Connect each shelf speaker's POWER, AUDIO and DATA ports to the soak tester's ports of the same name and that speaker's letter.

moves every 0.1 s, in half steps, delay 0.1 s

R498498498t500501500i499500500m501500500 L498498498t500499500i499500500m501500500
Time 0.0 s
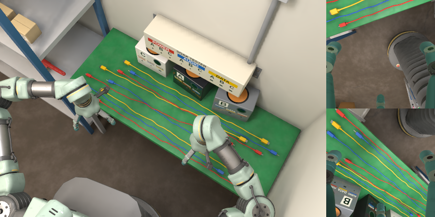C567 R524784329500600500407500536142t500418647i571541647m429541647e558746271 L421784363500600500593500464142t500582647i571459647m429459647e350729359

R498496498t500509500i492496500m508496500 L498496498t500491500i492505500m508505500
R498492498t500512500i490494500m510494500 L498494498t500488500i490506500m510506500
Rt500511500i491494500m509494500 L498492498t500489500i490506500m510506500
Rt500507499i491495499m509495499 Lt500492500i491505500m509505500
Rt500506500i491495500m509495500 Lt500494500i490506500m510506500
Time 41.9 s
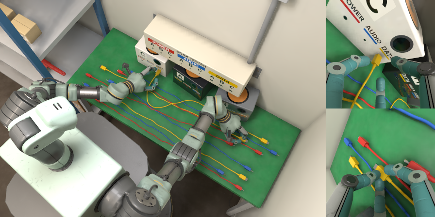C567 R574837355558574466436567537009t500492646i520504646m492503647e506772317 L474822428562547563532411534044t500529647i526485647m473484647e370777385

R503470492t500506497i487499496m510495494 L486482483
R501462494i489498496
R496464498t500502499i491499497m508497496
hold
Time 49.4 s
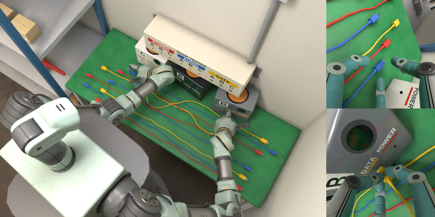C567 R558827376525566571482575437003t500498643i517507646m491504646e539769266 L452830433437566541444425536044t500530647i526485647m474485647e438777363

R503498510
R503496512
hold
hold
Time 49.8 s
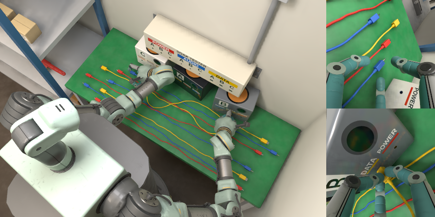C567 R559827376525566571482575436003t500499642i517507646m491504646e539769267 L452830433437566541444425536044t500530647i526485647m474485647e438776363

hold
R501496510500500498500t499509495i474490485
hold
hold
R501496510
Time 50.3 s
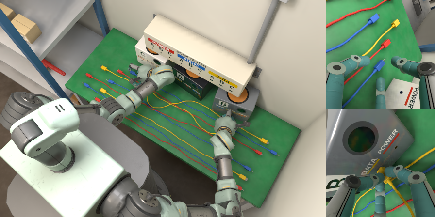C567 R559826376525566571483575436003t500499643i517507646m491504647e539768267 L452830433437566541444425536044t500530647i526485647m474485647e438776363

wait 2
R501496510502500500500
R501498510506502503500
R501496510508504505500t499508496i473490485m527488480
R501496510508504505500
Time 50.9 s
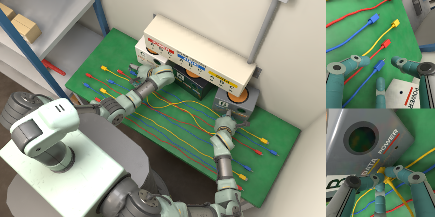C567 R559826376525566571482575436003t500499643i517507646m491504647e539768267 L452830433437566541444425536044t500530647i526485647m474485647e438776363

hold
R501494510
R501496510
R501498510
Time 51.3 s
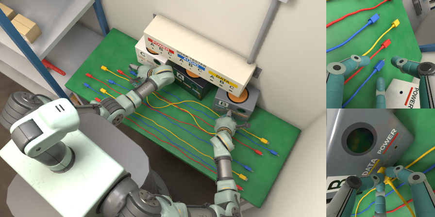C567 R559826376525565572479576439003t500500643i517508646m491504647e538769267 L452830433437566541444425536044t500530647i526485647m474485647e438776363

R501500512
hold
R501500510t499506495i473490484m528488479
R501498510
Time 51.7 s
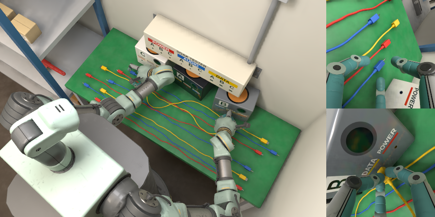C567 R559826377525565572479576439003t500500643i517508646m491504647e538769267 L452830433437566541444425536044t500530647i526485647m474485647e438776363

hold
R501496510
Rt499506497 L498498502
Rt499506497i473491484
Rt499506497
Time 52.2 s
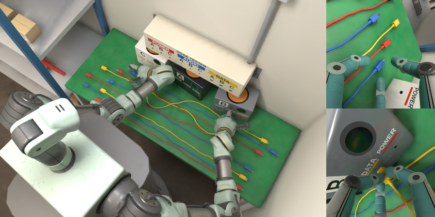C567 R559827377525565572479576439003t500499643i516508646m491504647e538769267 L452830433437566541444425536044t500530647i526485647m474485647e438776363

Rt499506497
R498498500500500500500t499505497i480492489m522490485
Rt500501499i492497497m508497496
R496496500t500499500i500501500m500501500 L498498500
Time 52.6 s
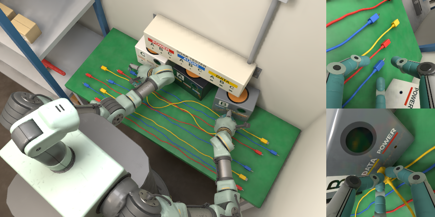C567 R559827376525565572479576439004t500499643i517507646m491504647e538769266 L453830434437566541444425536044t500530647i526485647m474485647e438776363

Rt500498500i501501500m499501500
Rt500497500i502502500m498501500
Rt500495500i503502500m497502499
R496496498502500500500t500488502i506504500m493505499
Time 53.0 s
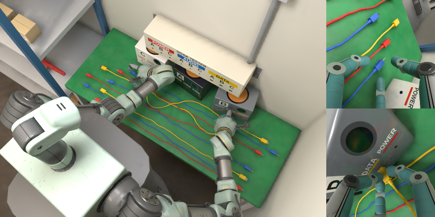C567 R559826377525565572479576439011t500495643i520510646m488506647e538769266 L453830434437566541444425536044t500530647i526485647m474485647e438777363

R495498491510502497500t500487503i505504500
R496502484519504494500t500490503i501502500m496503500
R494506479527506491500t500494502i497500501
R494506481531506487500i495498500
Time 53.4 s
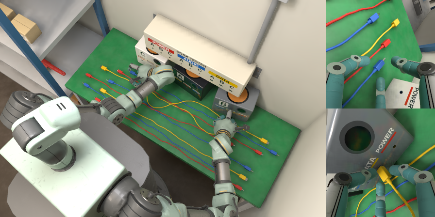C567 R558827375528558577480582446027t500482646i523513646m483510646e534773262 L453830434437566541444425536044t500530647i526485647m474485647e438777363

R492508483533506487500i494497500
R493508485534508485500
R493512485538508485500
R495514487536508485500
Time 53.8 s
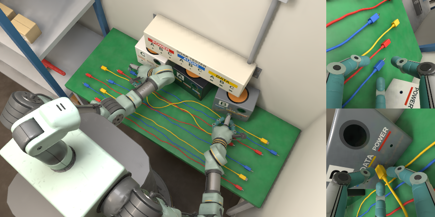C567 R558828373534542584484591461024t500481647i518510646m483510646e524780258 L453830434437566541444425536044t500530647i526485647m474485647e438777363

R495514487527506489500
hold
hold
R498496500
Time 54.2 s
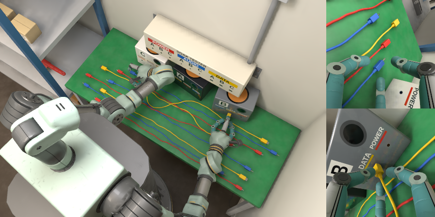C567 R558829371538527588489596475023t500481647i517510646m483510646e508788259 L452830434437566541444425536044t500530647i526485647m474485647e438777363

hold
hold
Rt500505500i496498500m504498500
R498498500
Rt500505500i496498500m504498500
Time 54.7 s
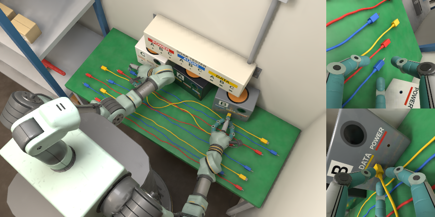C567 R558829371538527588489596475019t500483647i515509646m484509646e507789259 L453830434437566541444425536044t500530647i526485647m474485647e438776363

Rt500505500i496498500m504498500
Rt500505500i496498500m504498500
Rt500505500i496497500m504498500
Rt500500499i496497500m504497500
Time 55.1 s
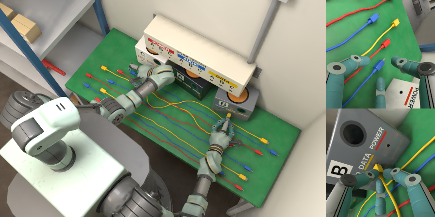C567 R558830372538527588489596475008t500489647i510506647m489507647e507789260 L453830434437566541444425536044t500530647i526485647m474485647e438777363

Rt500499500i496497500m504497500
R500494504t500505498i495497497m505497497
R503492512t500508497i493496495m507496495
R506490519i492497495
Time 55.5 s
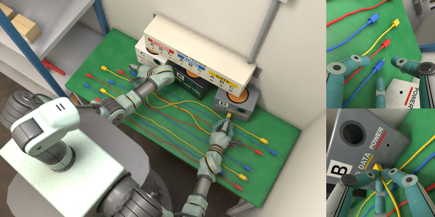C567 R558830372538527588489596475005t500491646i509505647m490506647e507789260 L453830434437566541444425536044t500530647i526485647m474485647e438776363

R508488523
R510488525m508495496
R510486525
R510484525
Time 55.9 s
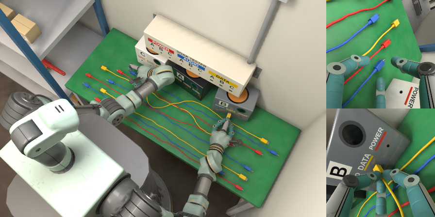C567 R558830372538528588488596474005t500494645i509507647m489508647e508788261 L453829433437566541444425536044t500530647i526485647m474485647e438776363

R510484523
R508484521
R508484517
R508482517
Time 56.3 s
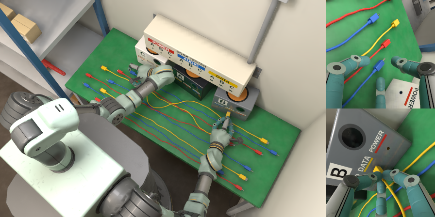C567 R558829374538529588488596474005t500495644i509507646m488509647e509788262 L452830434437566541444425536044t500530647i526485647m474485647e438776364

R510482519
R510482517t500503499i491493495m511491494
Rt500504498i490492494m512490493
Rt500504498i489492494m513490493
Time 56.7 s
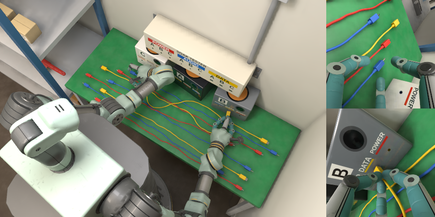C567 R558829374538529588488596474003t500497644i509505646m488509647e510788262 L452829433437566541444425536044t500530647i526485647m474485647e438776363

Rt500504498i488493493m514490492
Rt500504498i487493493m515489492
R507488513502502498500t500505497i486492491m516489490
Rt500506497i485492491m518488490
Rt500507496i485492490m519488489
Rt500508496i484491490m520487488
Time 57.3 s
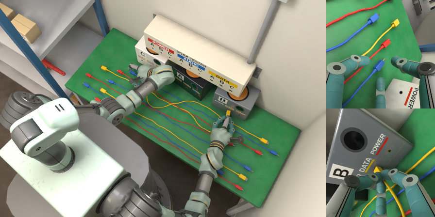C567 R558828375538529588488596474001t500497644i508503645m488509647e510788262 L452830433437566541444425536044t500530647i526485647m474485647e438776363

R508486517t500508495i483491489m521486487
R508484519t500509494i482491488m522486486
R508484521t500510494i481490487m523485485
Rt500510493i480490486m524484484
R508482523t500511493i480489485m525484483
R508480523t500512492i479489484m526483482
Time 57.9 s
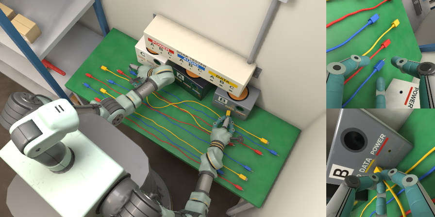C567 R559828375538529588488596473001t500498643i508503645m488509647e510788262 L453829433437566541444425536044t500530647i526485647m474485647e438776363

R510482521i478488484m526483481
R512484519t500513491i477488483m527482480
R512488519i476487482m528481479
R512492519t500514490i475487481m529481478
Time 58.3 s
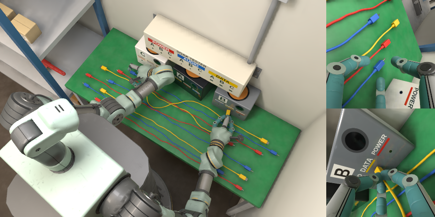C567 R558828376538529588488596473001t500498643i507503645m488509647e511787263 L452830433437566541444425536044t500530647i526485647m474485647e438776364

R512490519t500515490i475486480m530480477
R510488517t500514490i475487481m529481477
Rm529481478
Rt500514491i476487482m528482479
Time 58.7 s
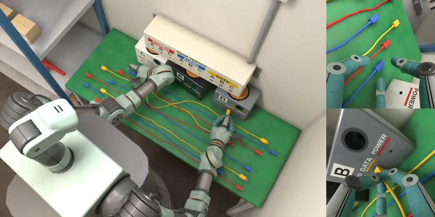C567 R558828376538529588488596474001t500498643i508503645m488509647e510788263 L452829433437566541444425536044t500530647i526485647m474485647e438776364

Rt500513492i476488483m527482480
Rt500512493i478489485m526483481
Rt500512492i478489484
Rt500513492i477488484m527482480
hold
R510486517t500511493i478489486m525483482
R510484521t500512492i478489485m526482481
R512482525i477488484m527482480
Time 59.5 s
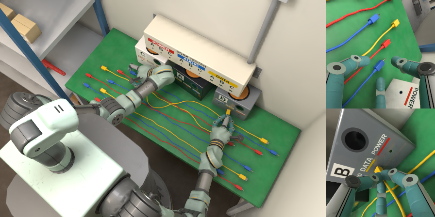C567 R558828376538529588488596474001t500498643i508503645m488509647e510788263 L452829433437566541444425536044t500530647i526485647m474485647e438776364

hold
R512482525t500511493i479489486m524483483
R511480527t500509494i481491488m523484484
R513480527t500508495i483492489m521485486
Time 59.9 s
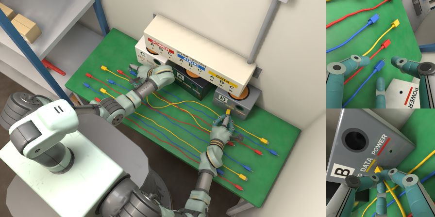C567 R558828376538530588487596473001t500498643i508503645m488509647e511787263 L452829433437566541444425536044t500530647i526485647m474485647e438776364

Rt500506497i485493492m518487489
R518484526t500506496i484492491m519486488
R516486526t500507496i483491490m520485487
R516490526t500508495i482491489m521485486
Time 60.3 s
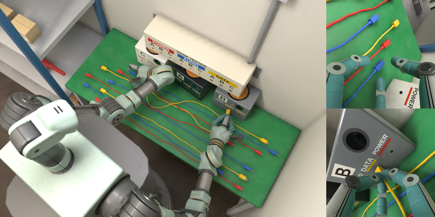C567 R558828376538530588487595473002t500498643i508504645m489510647e511787264 L452829433437566541444425536044t500530647i526485647m474485647e438776364

R515488528t500509494i481490488m522484485
R513484527t500508495i482491489m521485486
Rt500505497i487494493m517488489
Rt500501500i492497497m511491494
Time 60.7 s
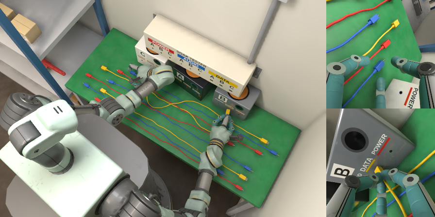C567 R558828376538530588487595473001t500498643i508503644m489509647e511787264 L452829433437566541444425536044t500530647i526485647m474485647e438776364

Rt500499501i494498498m509492495
hold
hold
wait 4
R515482528
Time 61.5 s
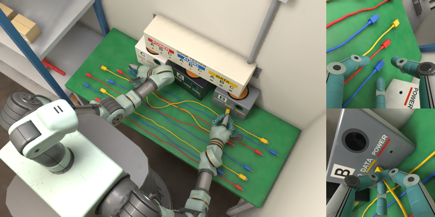C567 R558828377538530588488595473004t500496644i508505644m488510647e511787264 L452829433437566541444425536044t500530647i526485647m474485647e438776364

R515480532
hold
R515480532
R515478534
hold
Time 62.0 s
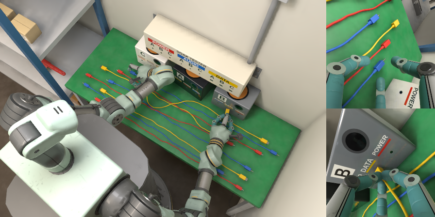C567 R558827377538530588487595473004t500496644i508505644m488511647e511787264 L452829433438566541444425536044t500530647i526485647m474485647e438776364

R517478532
R521480532
R521484532
R519486532
hold
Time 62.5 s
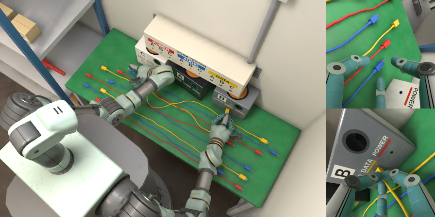C567 R558827377537530588487595472005t500496644i508506644m487512647e511787264 L452829433438566541444425536044t500530647i526485647m474485647e438776364

R517482534
hold
hold
hold
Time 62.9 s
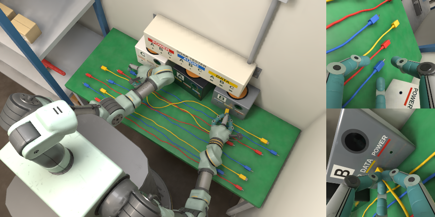C567 R557828377538530588487595472004t500496644i508505644m487511647e511787264 L452829433437566541444425536044t500530647i526485647m474485647e438776364

hold
R519478534
R519476536
R516474538
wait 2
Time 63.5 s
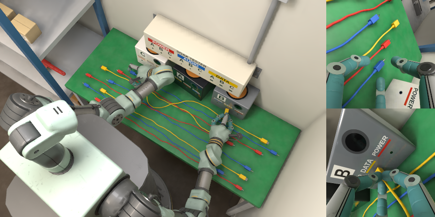C567 R557827377538531587487595472005t500496644i508506644m487512647e511787264 L452829433437566541444425536044t500530647i526485647m474485647e438776364

R516474538
R518474538
hold
R521478536
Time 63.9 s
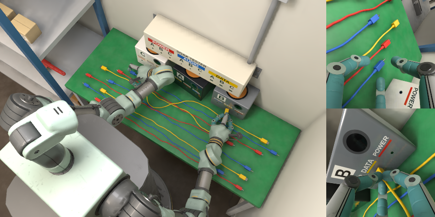C567 R557827378538531587487595472006t500496644i508507644m487513647e512787264 L452829433438566541444425536044t500530647i526485647m474485647e438776364

R500500504500500500500
hold
hold
hold
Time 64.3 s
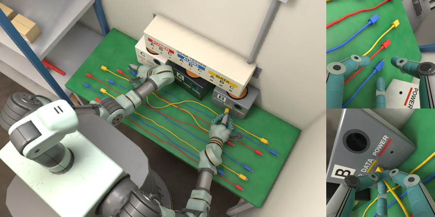C567 R557828377537532587487595471004t500495645i508504645m488510647e512787263 L452829434437566541444425536044t500530647i526485647m474485647e438776364

hold
hold
hold
Ri493497497m510492495
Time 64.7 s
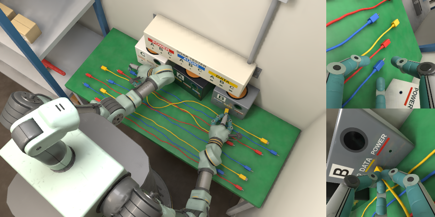C567 R557828377537532587487595471004t500495645i508504645m488509647e512787263 L452830434437566541444425536044t500530647i526485647m474485647e438776363

Rt500503498i492496496m511491494
Rt500504498i491496496m513491494
Rt500505497i490495495m514490493
Rt500506497i488495494m515490492
Rt500507496i487494493m515489491
Rt500507496i486494492m516489490
Rt500508495i485493491m517488489
Rt500509495i484493491m518488488
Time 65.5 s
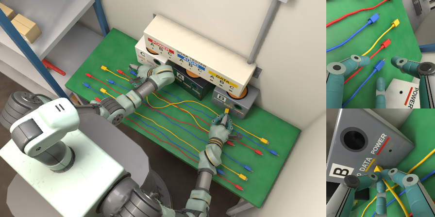C567 R557828377537532587487595471001t500497644i508503645m489508647e512787263 L453830434437566541444425536044t500530647i526485647m474485647e438776363

Ri484493490m519487487
Rt500509495i483492490m520487487
Rt500510494i482492488m521486485
Ri481491488m522486485
Rt500511493i481491487m523485484
Ri480490487
Rt500512492i479490485m524484482
Rt500513492i478490485m525484482
Rm526484481
Rt500514491i477489483m527483480
Rt500515490i476488482m527483479
Ri475488482m528482478
Rt500516489i474488481m529481477
Ri474487480m530481476
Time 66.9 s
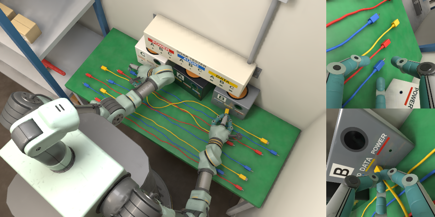C567 R557828377537532587487595471000t500497644i508501644m489508647e511787263 L453830433437566541444425536044t500530647i526485647m474485647e438776363

Rt500517488i473487479m531481475
Rm530481475
Rt500518487i472487478m531480474
Rm531480473
R501492506t500515490i476489482m528482478
R498492502t500502497i489497493m514490489
R496492500t500488502i504506501m498499498
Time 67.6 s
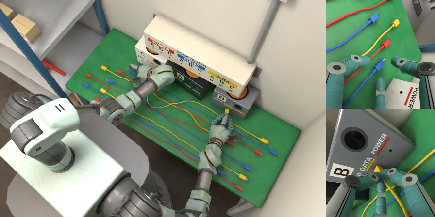C567 R557828377537532587487595471000t500497644i508501644m489508647e511787263 L453830434437566541444425536044t500530647i526485647m474485647e438776363

Rt500484503i509509502m493502499
R496494498t500485503i511511503m492502500
Rt500493501m494502501
R492496499500502498500i503502501m498501501
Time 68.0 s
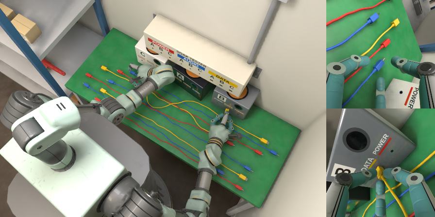C567 R557827377538531587487595472022t500481646i517509646m483509646e511787262 L453830434437566541444425536044t500530647i526485647m474485647e438777363

R490498503502506498500
R485500507504514498500i499499500m501500500
R485502509504522496500
R485504507506524497500
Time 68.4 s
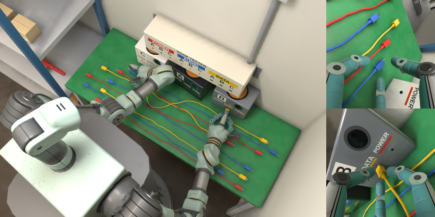C567 R555827377542530586487596474024t500480646i518510647m482510647e503790265 L453830434437566541444425536044t500530647i526485647m474485647e438777363

R488506503504524496500
R492506499504518496500
Ri499500500
hold
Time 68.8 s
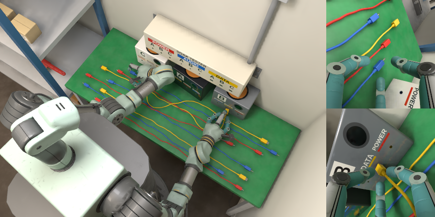C567 R554829378553527581485596478024t500480646i518510647m483510647e489794271 L452830434437566541444425536044t500530647i526485647m474485647e438777363

hold
hold
hold
hold
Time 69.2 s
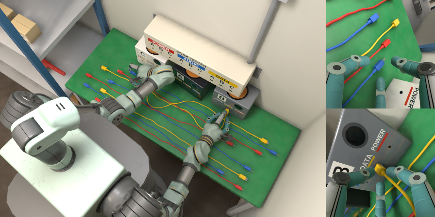C567 R554829378553526580486597478024t500480646i517510647m483510647e488794272 L453830434437566541444425536044t500530647i526485647m474485647e438776363

hold
hold
R498496498
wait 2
Rt500504500i495497500m505497500
hold
R500498498t500504501i495497500m505497500
Rt500504500i500500499m505497499
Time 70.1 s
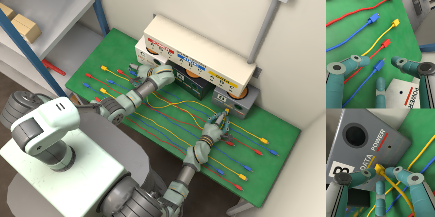C567 R554829378553526580485597478016t500484646i514508647m486508647e489794272 L452830434437566541444425536044t500530647i526485647m474485647e438777363

Rt500505500m505497500
R498496500t500505500m505498500
R500496502t500501500m504498500
R501496506t500499500m505497500
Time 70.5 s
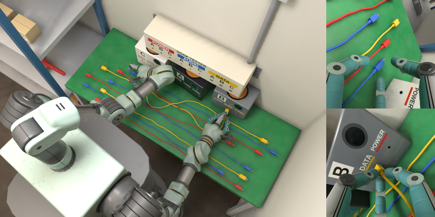C567 R554829378553526580486597478010t500488647i515509647m492505647e489794272 L452830434437566541444425536044t500530647i526485647m474485647e438777363

R505494511m503498500
R509492515t500511495i488493494m512493492
R510490517t500514494i484491492m514492490
R510490517t500513493i484490491m514492489
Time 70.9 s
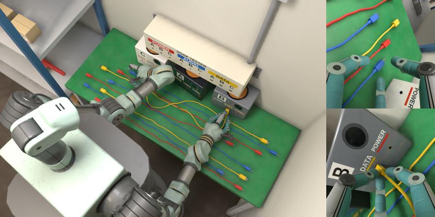C567 R555829379553526580485596478007t500489646i515509646m495503646e490793273 L452830434437566541444425536044t500530647i526485647m474485647e438776363

R512488519t500512493i483489490
R514488521t500513493i482488489m516490488
R514486523i481487489m517489488
Rt500513493i480486488m518488487
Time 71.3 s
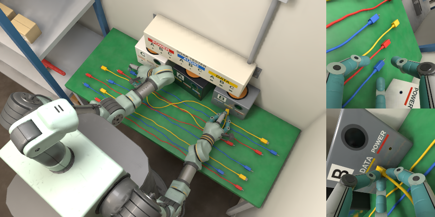C567 R555829379554527580485596477007t500492645i515511646m494505646e491793273 L452829433438566541444425536044t500530647i526485647m474485647e438776363

R512484521t500513493i479486488m519487486
R512482521t500514492i478485487m520486485
R512480519t500515492i477484486m521486484
Rt500515491i477483485m522485483
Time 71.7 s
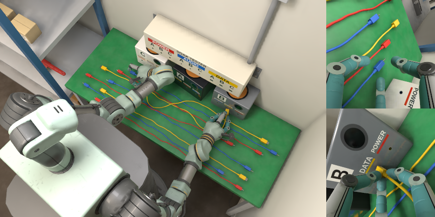C567 R555829379553528580484596477007t500493645i515512646m494506646e491793273 L452829433437566541444425536044t500530647i526485647m474485647e438776364

R512480521t500515491i476482484m522484482
R512480521t500516490i475482483m523484481
Rt500517489i474481482m524483480
Ri473481481m525483479
